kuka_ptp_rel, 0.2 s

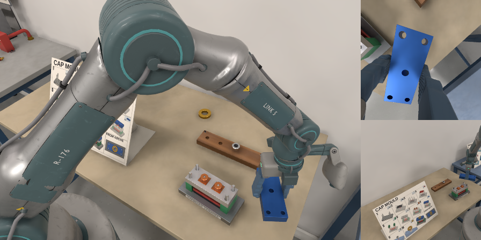R joints 25 40 98 -3 36 113, 570 -262 108, 8 -7 -99, 69 -71 11, 59. Torso joints 246. Base. Camera 138 -391 758, 45 57 -69, 75 -66 -6

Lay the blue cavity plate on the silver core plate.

PTP_REL {A1 -1.19, A2 -3.23, A3 3.61, A4 1.10, A5 -0.38, A6 -7.30}
GRIP(48.6)
